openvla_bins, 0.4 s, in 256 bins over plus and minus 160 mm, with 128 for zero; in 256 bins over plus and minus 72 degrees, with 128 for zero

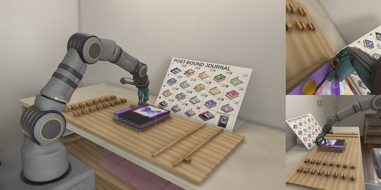R 0 47 1167, -5 97 25, 39 -21 90, 14, tips 14 21 91, 14 58 91, 5 37 60. Base. Camera 1254, 5 -96 -28

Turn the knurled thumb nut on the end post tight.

128 127 129 133 54 106 43 128 128 128 128 128 128 128 128 129 128 128 128
